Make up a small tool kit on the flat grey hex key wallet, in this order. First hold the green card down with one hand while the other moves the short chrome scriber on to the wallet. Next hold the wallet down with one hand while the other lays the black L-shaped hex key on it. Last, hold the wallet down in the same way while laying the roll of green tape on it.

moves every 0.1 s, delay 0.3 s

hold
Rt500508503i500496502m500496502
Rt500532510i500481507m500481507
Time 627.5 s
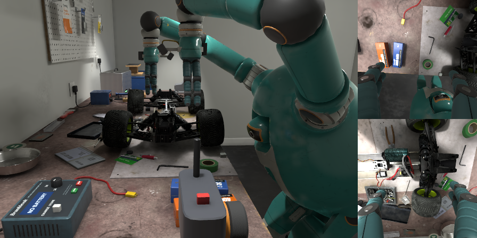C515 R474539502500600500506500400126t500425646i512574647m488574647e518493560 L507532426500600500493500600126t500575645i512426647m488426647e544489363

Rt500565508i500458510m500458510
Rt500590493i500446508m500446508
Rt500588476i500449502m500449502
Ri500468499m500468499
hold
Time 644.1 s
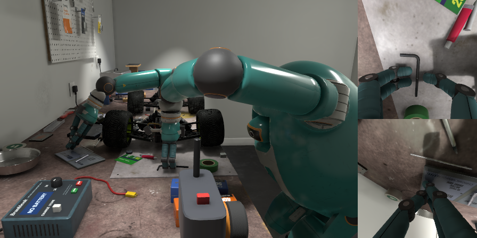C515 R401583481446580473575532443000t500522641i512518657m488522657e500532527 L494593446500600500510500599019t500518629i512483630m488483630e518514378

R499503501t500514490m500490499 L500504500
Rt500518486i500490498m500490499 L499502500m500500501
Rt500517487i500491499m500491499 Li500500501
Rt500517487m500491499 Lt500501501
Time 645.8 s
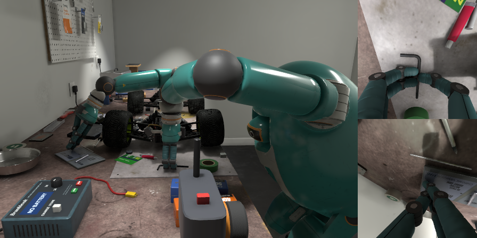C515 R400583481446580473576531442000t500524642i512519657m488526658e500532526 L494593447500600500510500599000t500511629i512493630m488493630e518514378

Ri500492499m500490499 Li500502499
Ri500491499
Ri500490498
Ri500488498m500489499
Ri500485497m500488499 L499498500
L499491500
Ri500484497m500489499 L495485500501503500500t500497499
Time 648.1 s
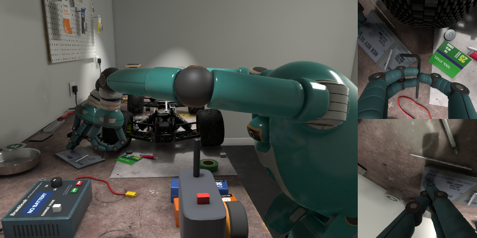C515 R401583481446580473576531442000t500524642i512519657m488525658e500532526 L437582455482598511598519493000t500510629i512494630m488494630e508524404

L488511502498509503500
L492511501499505502500
hold
Ri500494499
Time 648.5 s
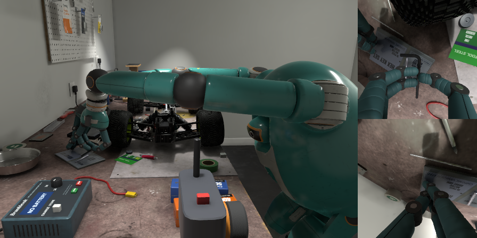C515 R401583481446580473576531442000t500524642i512519657m488525658e500532526 L428585456479597512592524468000t500510629i512494630m488494630e507528416

hold
hold
L498505501500499501500
L497510501
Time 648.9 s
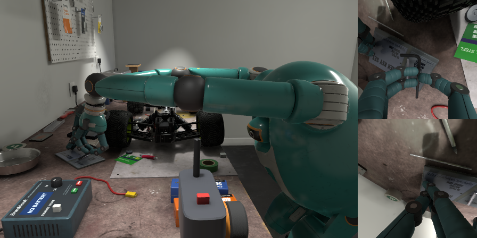C515 R401583481446580473576531442000t500524642i512519657m488525658e500532526 L427586456479597512592524468000t500510629i512494630m488494630e507529417

L498512501501499500500
L498509500501499500500
L499506500
L499504500t500496498i500503499m500503499
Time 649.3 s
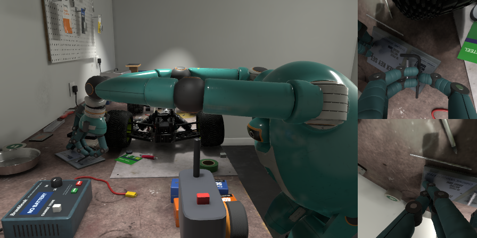C515 R401583481447580473576531443000t500524642i512519657m488525658e500532526 L426590457478597513592525469000t500510629i512494630m488494630e507531418

L499503500t500499500i500501500m500501500
Lt500501500i500499500m500499500
Lt500503500i500498500m500498500
Lt500504500i500496500m500496500
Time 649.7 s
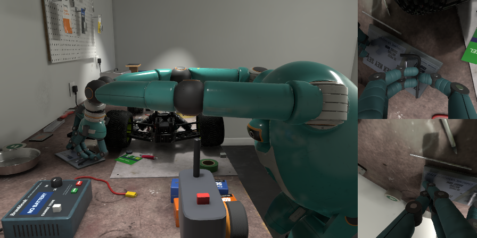C515 R401583481447580473576531443000t500524642i512519657m488525658e500532526 L426591457478597513592525470000t500510629i512493630m488494630e507532418

Lt500504500i500494500m500493500
Li500494500
L500500500
hold
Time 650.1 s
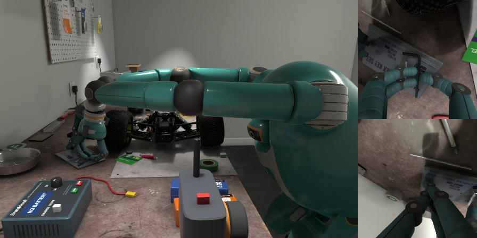C515 R401583481447580473576531443000t500524642i512519657m488525658e500532526 L426591457478597513592525470008t500514629i512489630m488489630e507532418

hold
hold
L501496500
L502490499
L504483498
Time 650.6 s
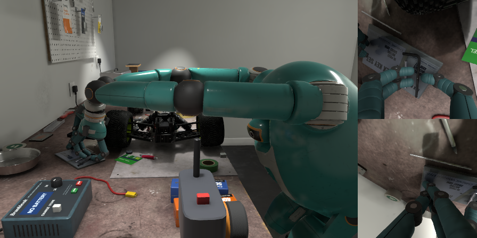C515 R401583481447580473576531443000t500524642i512519657m488525658e500532526 L426591457478597513592525470011t500515629i512486630m488486630e507532418

L505478498
L506475497
L506475498
L504481498
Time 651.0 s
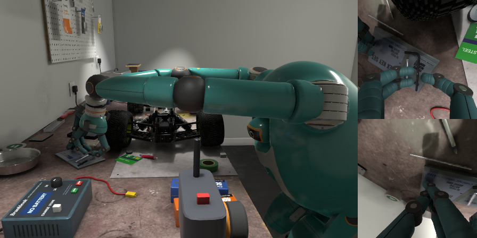C515 R401583481447580473576531443000t500524642i512519657m488525658e500532526 L428583456477597513592526470012t500515629i512486630m488486630e507528414

L502488499
R500503500 L501494499
L501498500
hold
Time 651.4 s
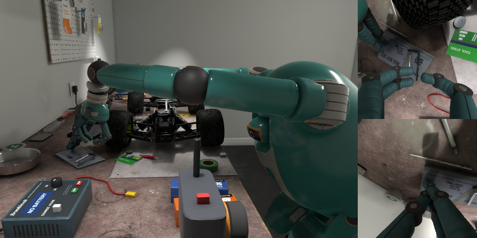C515 R401583481446580473576531442000t500524642i512519657m488525658e500532526 L430576455477597513592526470012t500515629i512486630m488486630e508523411

hold
hold
hold
L499501500
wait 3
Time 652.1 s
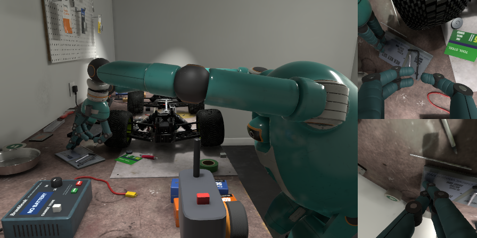C515 R401583481446580473576531443000t500524642i512519657m488525658e500532526 L430575455478597513592525470012t500515629i512486630m488486630e508523411

Lt500503503i500498503m500498503
Lt500515513i500485512m500485512
Lt500536518i500464518m500463518
Lt500548515i500450514m500450514
Lt500544505i500454505m500454505
Lt500527499
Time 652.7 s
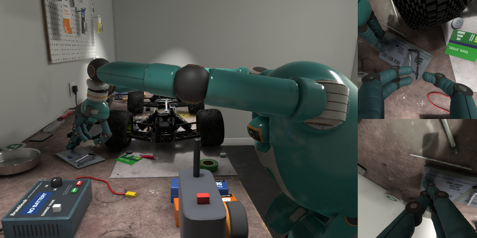C515 R401583481446580473576531443000t500524642i512519657m488525658e500532526 L430575455478597513592525469054t500536645i512465646m488464646e508523411

Lt500515497i500486497m500487497
Rm500490498
Rt500512491i500495498m500490498
Ri500494498m500489498 Li500499500m500499500
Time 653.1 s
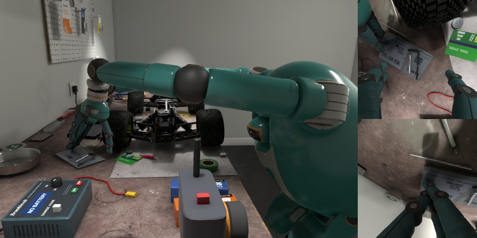C515 R401583481446580473576531443000t500524642i512519657m488525658e500532526 L430575455478597513592525469126t500571647i512428647m488428647e508523411

Rm500488498 L506500499500499499500t500491500i500509500m500509500
Rt500513491i500494499m500487498 L519500497501499496500t500488500i500512500m500513500
Rt500515489 L534499494502499493500t500489500i500512500
R500503500i500494500 L546498492503499490500t500491499i500511499m500511499
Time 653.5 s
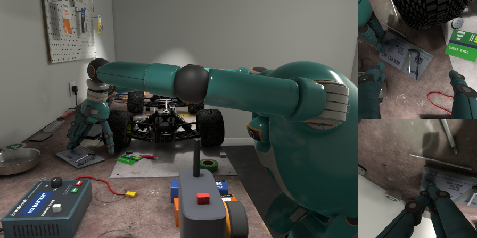C515 R401584481447580473576531443000t500524642i512517656m488526658e500532526 L431575455478597513592525470126t500573646i512427647m488428647e508523409

Rt500513490 L554499491504498490500t500493500i500511500m500511500e511492454
L557500491505498491500t500494500i500511500m500512500e514491454
R500503500t500514490i500495500 L559500490505498492500t500494500i500505500m500506500e517495454
Rt500515489 L560501489505497494500t500493499i500505500m500505500e520499454
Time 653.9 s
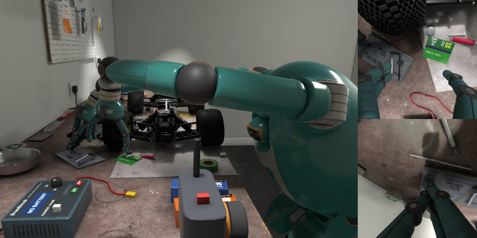C515 R401583481446580473576531442000t500523642i512518656m488525658e500532526 L453574452490598518595514473096t500559646i512445647m488446646e511520392

Ri500496500 L559501489506497496500t500493499m500502500e523498456
Rt500515490i500495499 L559500490507497496500t500501500i500504500m500504500e525496459
R501503499t500516489 L559500490506497496500t500501500i500502500m500501500
Rt500514490i500494499 L559499490505498496500t500501500m500501500
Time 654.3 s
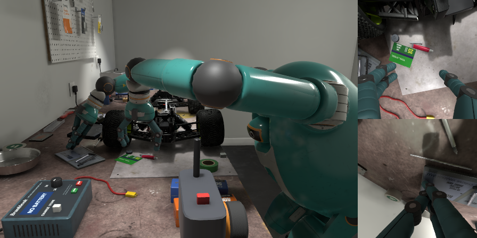C515 R400583481446580473575531442000t500523643i512518657m488524658e500532526 L479574448496597526597510478083t500551645i512451647m488452646e521518372

Ri500491499 L558498490505498495500t500494500i500504500m500503500
L557498490505498494500t500498500i500501500m500501500e529495473
L551499492505499494500t500497500i500499500m500499500
Ri500493499 L542502494504499495500i500498500
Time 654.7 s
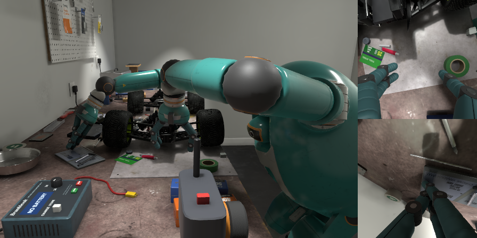C515 R400583481446580473575531442000t500523643i512518657m488524658e500532526 L506574444500594533598506483080t500550646i512453647m488454646e533517357

Rt500516488i500492499 L529507497502499496500
Rt500515490i500491498 L515513500
Ri500493499 L505513502
Rt500516488i500491498
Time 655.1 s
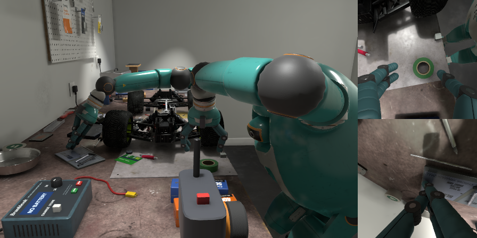C515 R400583481446580473575532442000t500522643i512518657m488524658e500532526 L522575442505593537599501484080t500549645i512452647m488453646e542516349

Rt500515490i500490498
L500500500
Rt500516489i500493499
Rt500515490i500494499 L500505501
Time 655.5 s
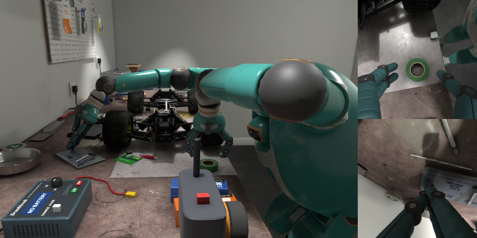C515 R401583481446580473576531443000t500523643i512517657m488524658e500532526 L523578442506593537599500484080t500549645i512452647m488452646e542517349

L500512503501500499500
Ri500494499 L500516504
L500517504
L500514503500501500500e496503501
Rt500516489i500491499 L500511501
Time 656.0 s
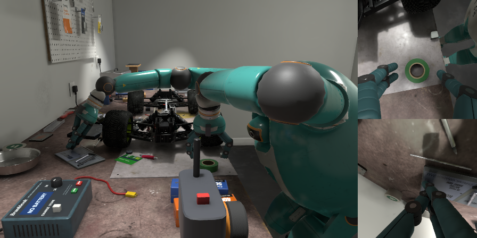C515 R401583481446580473576531443000t500523643i512518657m488524658e500532526 L523581443506592538599500484080t500549645i512452647m488452646e540520350

Rt500515490 L500507500
Ri500494499 L500505500
Ri500493499 L499503500
Ri500492498
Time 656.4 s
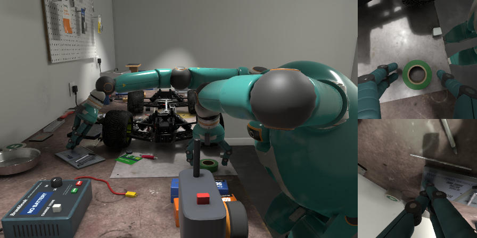C515 R401583481446580473576531442000t500523643i512518657m488524658e500532526 L523587444507592538599499483080t500549645i512452647m488452646e539521351

Rt500516488i500490498
Rt500515490i500489498 Lt500496500i500504500m500505500
Ri500488497 Lt500488500i500512500m500513500
Rt500517488i500488497 Lt500488500i500512500
Rt500516489i500487497 Li500512500m500513500
